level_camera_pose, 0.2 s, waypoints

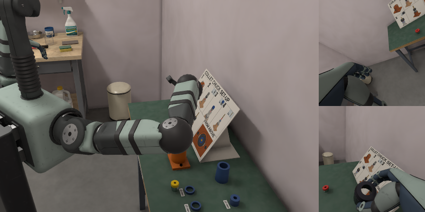R 92 590 1017, -43 82 39, 66 -1 75, 43, tips 12 10 105, 21 65 105, 5 65 105, -8 36 47. L -567 522 1283, 0 100 0, -63 0 -77, 81, tips 13 10 103, 18 -89 104, 3 -89 105, -11 -90 102. Base. Camera 895, 0 51 86, 100 -1 0
R523648504457582539566499575043t500500500i500500500m500500500r500500500 L358631571500600500437500423081t500500500i500500500m500500500r500500500 B500500500

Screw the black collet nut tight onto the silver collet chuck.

R524652502457582538566500576028t502527495i498486497m500487497r500499501
